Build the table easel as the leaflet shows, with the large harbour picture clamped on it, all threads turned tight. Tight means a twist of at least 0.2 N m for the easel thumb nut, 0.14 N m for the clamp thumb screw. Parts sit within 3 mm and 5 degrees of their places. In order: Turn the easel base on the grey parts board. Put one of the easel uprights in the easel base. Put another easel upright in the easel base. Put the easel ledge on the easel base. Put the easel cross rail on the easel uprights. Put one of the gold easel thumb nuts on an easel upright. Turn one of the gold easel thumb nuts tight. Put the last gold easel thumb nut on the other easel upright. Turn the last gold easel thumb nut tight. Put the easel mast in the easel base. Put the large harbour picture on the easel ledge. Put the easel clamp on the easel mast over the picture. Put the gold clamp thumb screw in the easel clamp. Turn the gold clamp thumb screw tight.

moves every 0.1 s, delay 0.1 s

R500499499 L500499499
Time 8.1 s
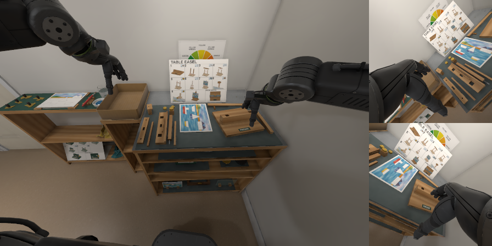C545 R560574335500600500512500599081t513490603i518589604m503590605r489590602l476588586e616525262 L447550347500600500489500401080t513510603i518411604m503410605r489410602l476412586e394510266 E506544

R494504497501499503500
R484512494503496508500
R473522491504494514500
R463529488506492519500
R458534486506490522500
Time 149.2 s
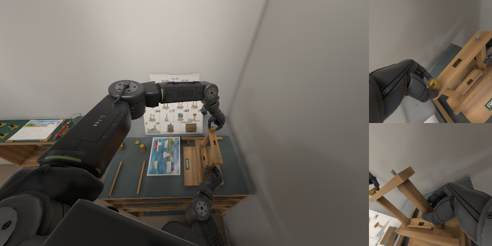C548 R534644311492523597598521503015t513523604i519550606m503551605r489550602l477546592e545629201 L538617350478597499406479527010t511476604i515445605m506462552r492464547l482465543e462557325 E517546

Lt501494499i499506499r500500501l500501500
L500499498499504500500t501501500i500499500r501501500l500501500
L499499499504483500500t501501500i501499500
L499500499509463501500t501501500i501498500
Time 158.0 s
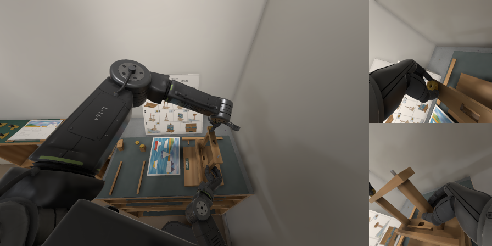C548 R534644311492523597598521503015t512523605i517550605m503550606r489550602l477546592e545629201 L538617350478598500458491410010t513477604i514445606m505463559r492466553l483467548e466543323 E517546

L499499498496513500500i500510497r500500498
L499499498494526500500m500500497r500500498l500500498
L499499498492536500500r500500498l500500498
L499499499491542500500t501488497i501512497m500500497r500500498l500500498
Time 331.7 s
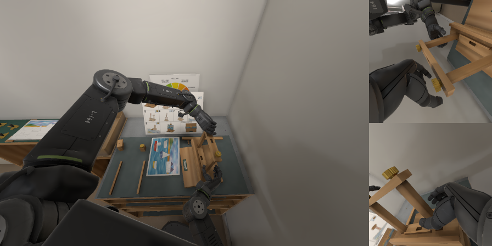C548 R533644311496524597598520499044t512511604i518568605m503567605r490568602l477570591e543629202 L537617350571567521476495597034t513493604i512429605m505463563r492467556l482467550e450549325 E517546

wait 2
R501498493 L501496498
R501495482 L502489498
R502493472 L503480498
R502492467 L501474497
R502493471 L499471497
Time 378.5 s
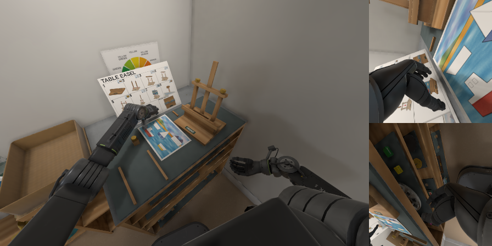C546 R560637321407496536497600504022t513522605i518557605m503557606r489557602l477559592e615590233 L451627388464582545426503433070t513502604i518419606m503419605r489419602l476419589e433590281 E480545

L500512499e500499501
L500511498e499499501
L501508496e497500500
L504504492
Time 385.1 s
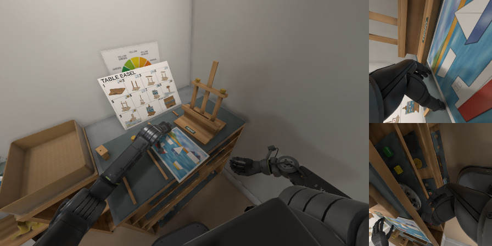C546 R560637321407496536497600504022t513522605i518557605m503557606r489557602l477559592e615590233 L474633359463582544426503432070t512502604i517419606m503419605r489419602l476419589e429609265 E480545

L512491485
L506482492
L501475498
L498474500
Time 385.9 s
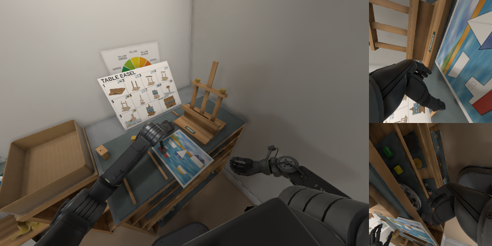C546 R560637321407496536497600504022t513522605i518557605m503557606r489557602l477559592e615590233 L477625355464582544426503432070t513502604i517419606m503419605r489419602l476419589e429608266 E480545

hold
hold
L498490498504502499500
L497482498508504499500
L496482497514507498500
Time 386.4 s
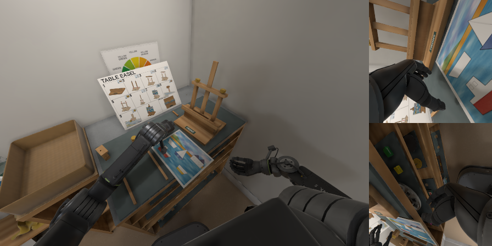C546 R560637321407496536497600504022t513522605i518557605m503557606r489557602l477559592e615590233 L477624355464582545426505433070t513502604i517419606m503419605r489419602l476419589e427608266 E480545

L495490496519509497500
L495497495522512497500
L494500493522513496500
L494500492521516496500
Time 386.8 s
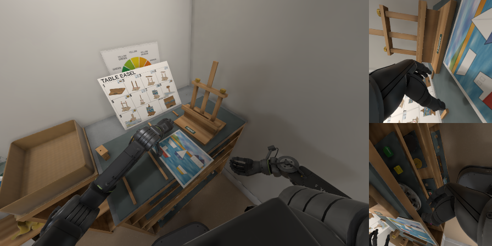C546 R560637321407496536497600504022t513522605i518557605m503557606r489557602l477559592e615590233 L476620355472572563420519443070t513502604i517419606m503419605r489419602l476419589e421611259 E480545

L494500491520517496500
L493498492518519497500
L491498494517521497500
L489496497515522498500
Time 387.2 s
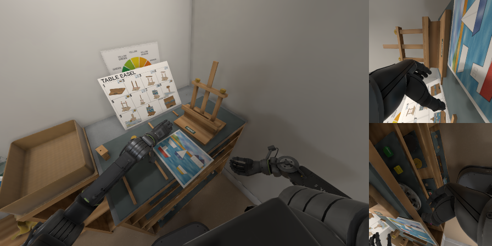C546 R561637321407496536497600504022t513522605i518557605m503557606r489557602l477559592e615590233 L475619353488558581412532464070t513502604i517419606m503419605r489419602l476419589e412610253 E480545

L487495499513524499500
L484494502510524501500
L481494504508524503500
L477495506505524504500
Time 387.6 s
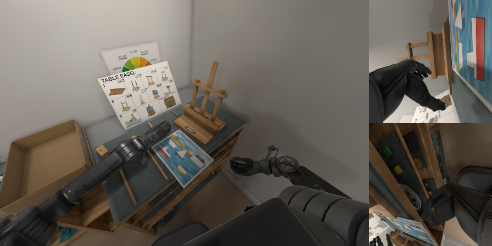C546 R561637321407496536497600504022t513522605i518557605m503557606r489557602l477559592e615590233 L473618353510546588407536492070t513502604i517419606m503419605r489419602l476419589e399593258 E480545

L474495506502524506500
L471496504500524509500
L470496502497524511500
L469497498495523513500
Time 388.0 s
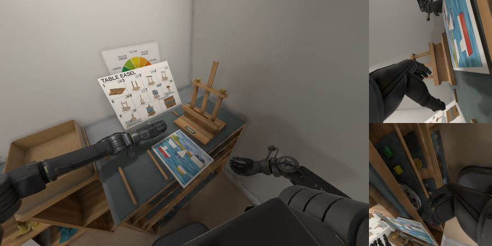C546 R561637321407496536497600504022t513522605i518557605m503557606r489557602l477559592e615590233 L467617355529543585406530517070t513502604i517419606m503419605r489419602l476419589e396568268 E480545

L467497496493523514500
L464498493491521516500e511465514
L462497491490520517500e509473509
L459496488488518518500e505481505
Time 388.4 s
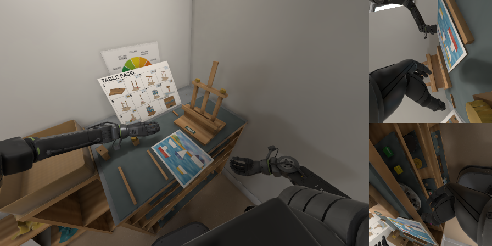C546 R561637321407496536497600504022t513522605i518557605m503557606r489557602l477559592e615590233 L458616353542553574409519538070t513502604i517419606m503419605r489419602l476419589e399555272 E480545

L455493485487516518500e503482503
L451490483485514519500e500484499
L448487481484512519500e499485498
L447485481484511519500e499488497
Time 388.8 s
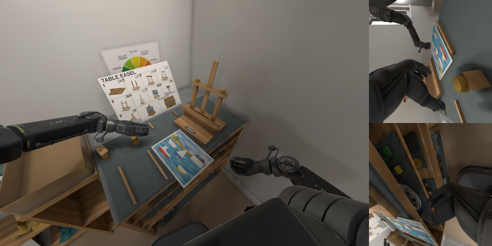C546 R561637321407496536497600504022t513522605i518557605m503557606r489557602l477559592e615590233 L444615348543569558415509552070t513502604i517419606m503419605r489419602l476419589e399550272 E480545

L448485481484510519500e501491500
L455487483486508517500e502492500
L464489486489506514500
L477493491492504509500
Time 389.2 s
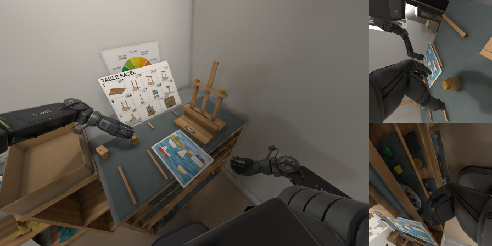C546 R561637321407496536497600504022t513522605i518557605m503557606r489557602l477559592e616590233 L429611342534584542420502560070t513502604i517419606m503419605r489419602l476419589e398547271 E480545

L487496495
hold
L498499499
hold
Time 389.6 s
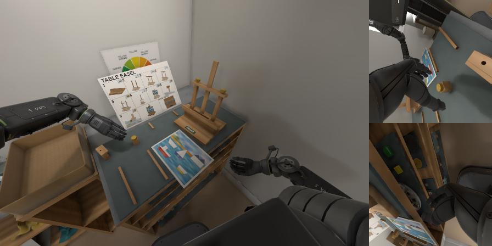C546 R561637321407496536497600504022t513522605i518557605m503557606r489557602l477559592e615590233 L424610341530588537422501562070t513502604i517419606m503419605r489419602l476419589e399547272 E480545

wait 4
L500500500
hold
hold
hold
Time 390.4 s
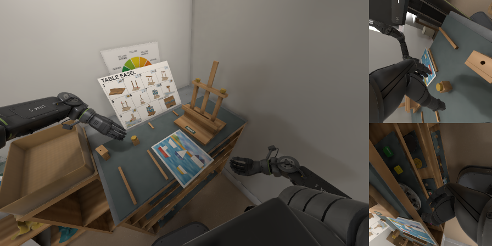C546 R561637321407496536497600504022t513522605i518557605m503557606r489557602l477559592e615590233 L424610341530588537422500562070t513502604i517419606m503419605r489419602l476419589e400547272 E480545

B500501500
L500499498 B497509500
B493524500
L498499497501500500500 B489539500
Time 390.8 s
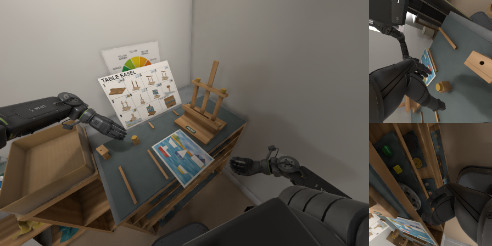C547 R560637320407496536497600504022t513522605i518557605m503557606r489557602l477559592e613589232 L424610340529589536422500562070t513502604i517419606m503419605r489419602l476419589e397546270 E480545

L495499495 B487547501
B487545501
B490535500
B494518500
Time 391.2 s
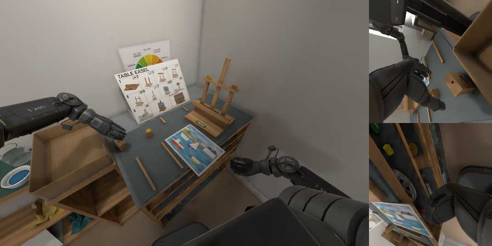C546 R562636321407496536498600504022t513522605i518557605m503557606r489557602l477559592e618590235 L425610341530588537422500562070t513502604i517419606m503419605r489419602l476419589e402547274 E480545

hold
hold
hold
hold
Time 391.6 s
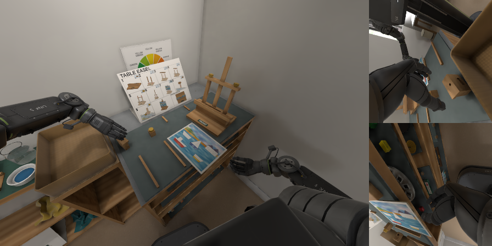C546 R560637320407496536497600504022t513522605i518557605m503557606r489557602l477559592e615590233 L424610341529588537422500562070t513502604i517419606m503419605r489419602l476419589e399547272 E480545

hold
hold
hold
hold
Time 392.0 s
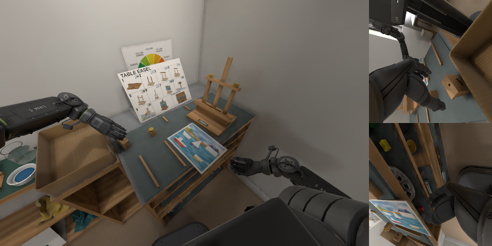C546 R561637321407496536497600504022t513522605i518557605m503557606r489557602l477559592e616590233 L425610341529588537422500562070t513502604i517419606m503419605r489419602l476419589e399546272 E480545

hold
hold
R493497504498499498500
R486496509497498497500
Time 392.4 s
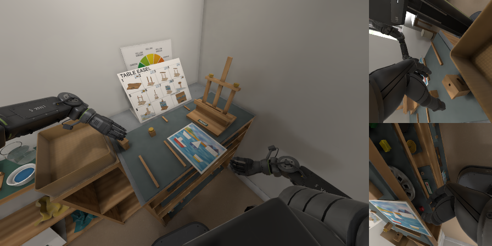C546 R560636321407497535498600503022t513522605i518557605m503557606r489557602l477559592e616589234 L425610341529588537422500562070t513502604i517419606m503419605r489419602l476419589e399546272 E480545

R480496512497498497500
R479497511497498498500
R484497507
hold
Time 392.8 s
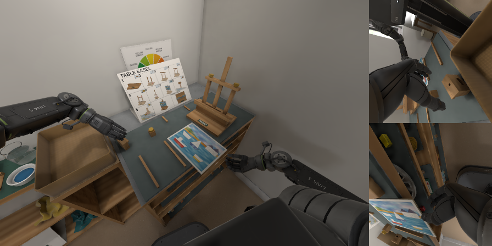C546 R555636324406500534500600500022t513522605i518557605m503557606r489557602l477559592e618588241 L425610341529588537422500562070t513502604i517419606m503419605r489419602l476419589e399546272 E480545

hold
hold
hold
R493500501
R486500504501500500500
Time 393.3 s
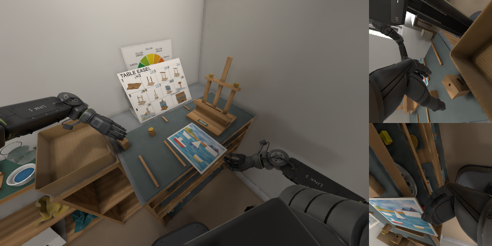C546 R554636325406500534500600500022t513522605i518557605m503557606r489557602l477559592e618588242 L424610341529588537422500562070t513502604i517419606m503419605r489419602l476419589e399546272 E480545

R481500505
R480500506
R480500506
R481499505
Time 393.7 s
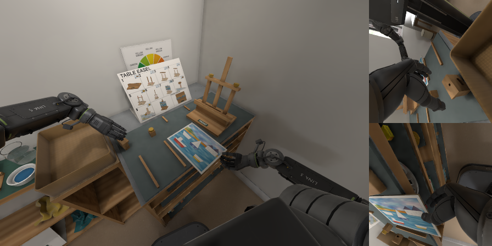C546 R548636327406500534500600500022t513522605i518557605m503557606r489557602l477559592e618588246 L425610341529588537422500562070t513502604i517419606m503419605r489419602l476419589e399546272 E480545

R486499503
hold
hold
Rt500504500i500498501m500496500r500497500l500497500
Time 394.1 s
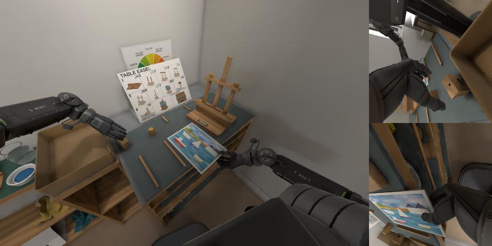C546 R544636328406500534500600500022t513522605i518557605m503557606r489557602l477559592e618589249 L425610341529588537422500562070t513502604i517419606m503419605r489419602l476419589e399546272 E480545

Rt500506500i500496501m500494500r500495500l500495500
Ri500495500m500494500r500495500l500495500
Rt500505499i500493499m500494499r500495500l500495500
Rt500505500i500493500m500494500r500495500l500495500
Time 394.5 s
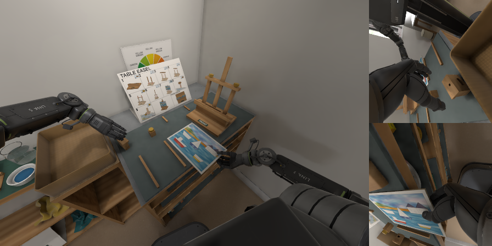C546 R544636328406500534500600500012t513527605i518552606m503551606r489552602l477554592e618588249 L425610341529588537422500562070t513502604i517419606m503419605r489419602l476419589e399546272 E480545

Ri500494500m500494500r500495500l500495500
Rt500504500i500494500m500495500r500495500l500495500
Rt500505500i500494499m500498499r500494500l500495500
Rt500507497i500495498m500497498r500493500l500493500
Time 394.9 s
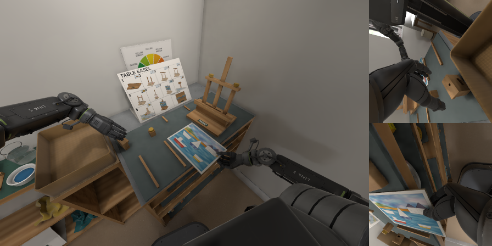C546 R544636328406500534500600500001t513531605i518545606m503545606r489546602l477547592e618589249 L425610341529588537422500562070t513502604i517419606m503419605r489419602l476419589e399546272 E480545

Rt502523489i499488494m500493496r500493500l500493500
Rt505536477i498481489m501489494r501494497
Rt506539473i498479488m501488494r502491496
R500497499t506538474r503490495
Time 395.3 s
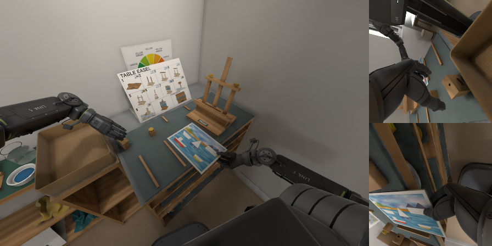C546 R544636328406500533500600501000t513534604i518544605m505544605r488544603l477541592e618589249 L425610341529588537422500562070t513502604i517419606m503419605r489419602l476419589e399546272 E480545

R500486499r502491496
R500474499
R499465499
R499464499e504491496
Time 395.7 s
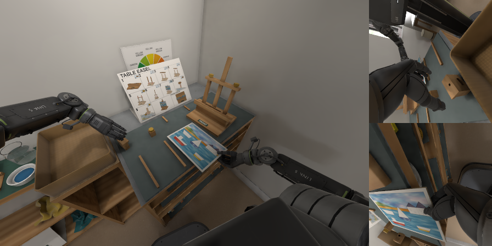C546 R544632328406500534500600501000t514534604i517544605m505544605r488542603l477540592e620586249 L425610341529588537422500562070t513502604i517419606m503419605r489419602l476419589e399546272 E480545

R499472499500500500500
Rt505537475i499477487r502493497
hold
hold
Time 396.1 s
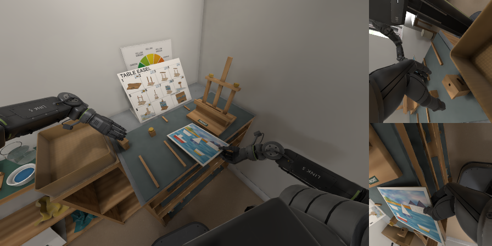C546 R544624328406501534501600500000t515534604i517545605m505543605r489539602l477540592e620584248 L425610341529588537422500562070t513502604i517419606m503419605r489419602l476419589e399546272 E480545

hold
hold
R500483499502500502500e498504494
R500467500505500503500e495510488
R503453505510501500500e496508489
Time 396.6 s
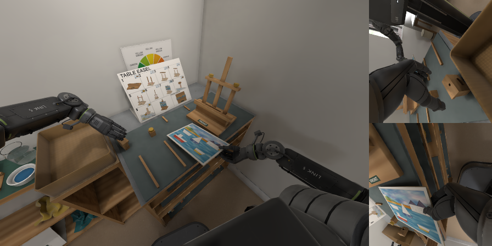C546 R544622328406500534500600501000t515534604i517545605m505543605r489539602l477540592e620585246 L425610341529588537422500562070t513502604i517419606m503419605r489419602l476419589e399546272 E480545

R505449511514501495500t503537475r501497499e496509495
R507452518518502490500e497508503
R509458522519503486500t502537475m499491495r501500500e498504510
R510463524519503484500e502497514
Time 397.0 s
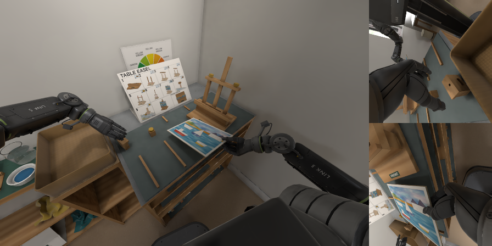C546 R546607332406501535506599515000t516534604i517545605m505542605r490537601l477540592e619587246 L425610341529588537422500562070t513502604i517419606m503419605r489419602l476419589e399546272 E480545

R510466524519504484500
R510467524520503483500t501537475r500497498
R509467524520504483500
R510467524520503483500
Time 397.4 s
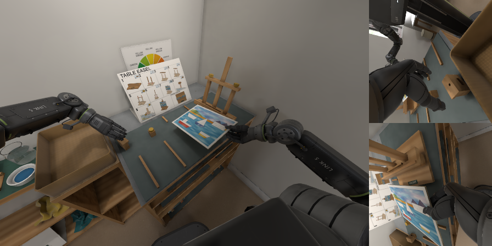C546 R549597340408511539525591534000t515534604i517545605m504542604r490537601l477540592e620585251 L425610341529588537422500562070t513502604i517419606m503419605r489419602l476419589e399546272 E480545

R510467524520504483500m500492496r501499500
R509467523519503483500
R509467523519504483500
R509467523519504483500
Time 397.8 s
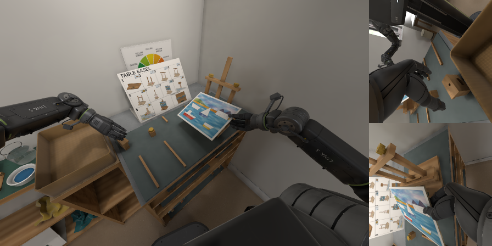C546 R553588348413520545542576550000t515534604i517545605m503542604r490537601l477540592e621581257 L425610341529588537422500562070t513502604i517419606m503419605r489419602l476419589e399546272 E480545

R510467523520504483500t501537475m501494497r500498498
R510467523520504483500
R509468523520503483500
R509468523520503483500
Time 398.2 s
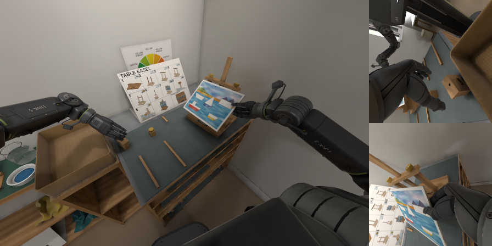C546 R556578356419526552557555561000t515534604i517545605m503542604r490537601l477540592e622578262 L425610341529588537422500562070t513502604i517419606m503419605r489419602l476419589e399546272 E480545

R509469523519503484500e502483516
R510472522517503485500
R511476521515503487500t500537475i498476486r501499500
R513484520511502491500
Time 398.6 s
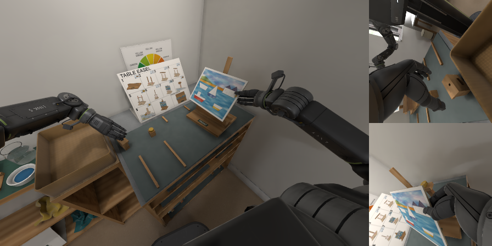C546 R559569364425529560566531568000t515534604i517545605m503542604r490537600l477540592e622573267 L425610341529588537422500562070t513502604i517419606m503419605r489419602l476419589e399546272 E480545

R515492519508502495500
R513497514
hold
hold
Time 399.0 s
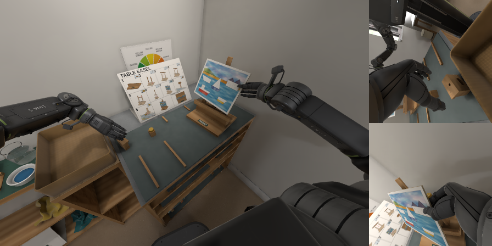C546 R564567370428529563569522569000t515534604i518545605m503542604r490538601l477540592e622572268 L425610341529588537422500562070t513502604i517419606m503419605r489419602l476419589e399546272 E480545

hold
hold
R502504501503497497500
R504509504507493495500
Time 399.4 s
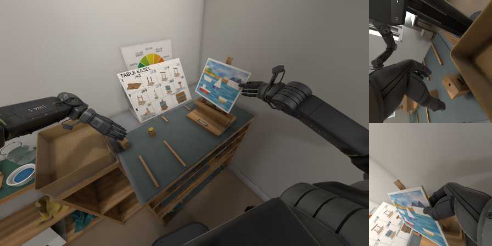C546 R564567370428529563569521569000t515534604i518545605m504542604r490538601l477540592e622572268 L425610341529588537422500562070t513502604i517419606m503419605r489419602l476419589e399546272 E480545

R506514507510488492500
R508517508512486490500
R509518508512487491500
R509517507510489492500
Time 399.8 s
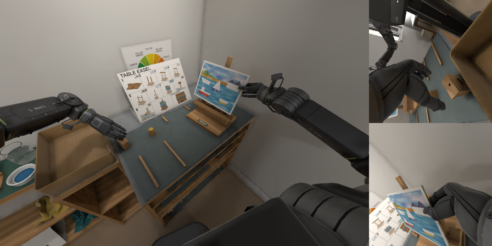C546 R566572373423530556561507579000t515534604i518545605m504542604r490538601l477540592e622573265 L425610341529588537422500562070t513502604i517419606m503419605r489419602l476419589e399546272 E480545

R509516507507493495500
R508514506504496497500t499537475r500498499
R506511504
hold
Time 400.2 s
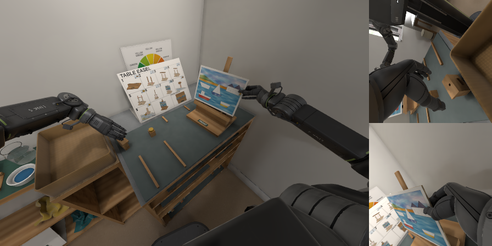C546 R569577375421531553555499583000t514534604i518545605m503542605r490539602l477540592e623573265 L425610341529588537422500562070t513502604i517419606m503419605r489419602l476419589e399546272 E480545

R501501500501500500500
hold
hold
hold
R500491498500501501500
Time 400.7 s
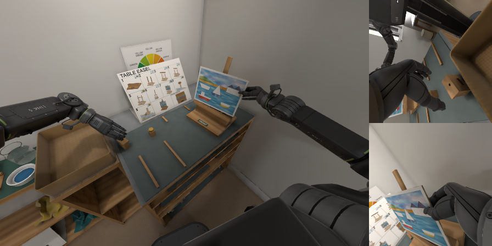C546 R569578376421531553555499583000t514534604i518545605m503542605r490539602l477540592e622573265 L425610341529588537422500562070t513502604i517419606m503419605r489419602l476419589e399546272 E480545

R499486497500503501500
R497488495500505501500
R496495495500506501500
R498504497
